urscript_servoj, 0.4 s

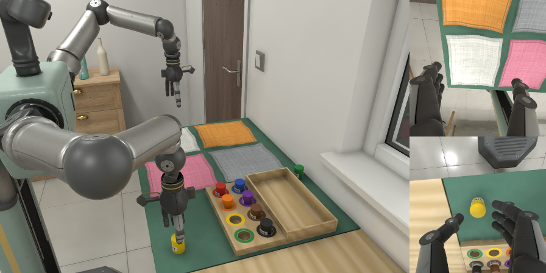R joints 117 62 -123 133 -75 3 67, 388 -296 81, 0 0 -100, 0 100 0, 53, tips 0 -36 145, 23 35 146, 0 35 147, -23 34 146. L joints -37 136 36 102 -71 32 -134, 520 355 227, 0 0 -100, 0 -100 0, 126, tips 0 76 145, 23 -74 147, 0 -74 147, -23 -74 147. Torso joints 678. Base. Camera 298 -966 721, 23 86 -46, 96 -27 -2
servoj([2.0499, 1.0818, -2.1532, 2.3154, -1.3114, 0.0542, 1.1724]) # right
rq_move(148) # right
set_thumb([0.000, -0.036, 0.145]) # right
set_index([0.023, 0.035, 0.146]) # right
set_middle([0.000, 0.035, 0.147]) # right
set_ring([-0.023, 0.034, 0.146]) # right
servoj([-0.6397, 2.3769, 0.6223, 1.7787, -1.2353, 0.5621, -2.3427]) # left
rq_move(0) # left
set_thumb([0.000, 0.076, 0.145]) # left
set_index([0.023, -0.074, 0.147]) # left
set_middle([0.000, -0.074, 0.147]) # left
set_ring([-0.023, -0.074, 0.147]) # left
set_torso([0.678])
set_base([0.000, 0.000, 0.0000])

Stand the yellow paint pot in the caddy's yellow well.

servoj([2.0378, 1.0799, -2.1561, 2.3090, -1.3041, 0.0452, 1.1678]) # right
rq_move(147) # right
set_thumb([0.000, -0.037, 0.145]) # right
set_ring([-0.023, 0.035, 0.146]) # right
set_base([0.000, 0.000, 0.0002])
